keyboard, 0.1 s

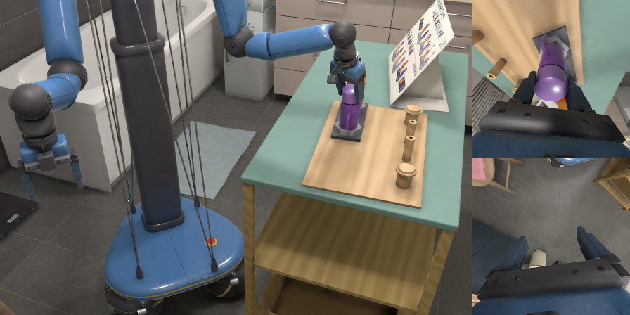R -430 705 888, 0 100 0, 93 0 37, 94. L 337 731 1357, 24 94 22, -67 0 74, 56. Base. Camera 886, -1 58 82, 100 2 0

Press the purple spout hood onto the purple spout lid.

L> d2 w2 x8
